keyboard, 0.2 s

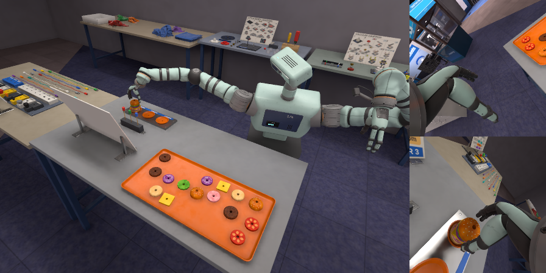R -407 682 1255, -1 100 0, -85 -1 52, 65, tips 12 0 104, 18 79 105, 3 78 106. L 568 451 601, 0 100 0, 28 0 96, 81, tips 13 10 103, 18 -89 104, 3 -90 105. Base. Camera 782, 2 61 80, 100 -4 0

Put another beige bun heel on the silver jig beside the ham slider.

R> d28 r15 s28
